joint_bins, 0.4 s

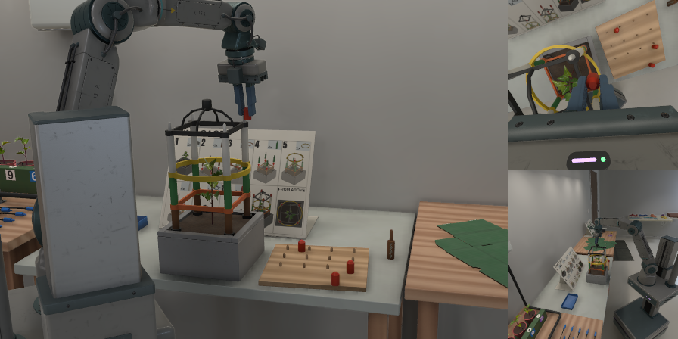R joints 32 22 -40 79 16 76 -19, 331 -468 1133, 9 -13 -99, -80 -60 1, 18. Torso joints 461. Base. Camera -1090 135 1367, 89 -39 -24, -40 -91 -3

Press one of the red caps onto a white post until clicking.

102 134 135 95 123 153 169 0 128 128 128 128
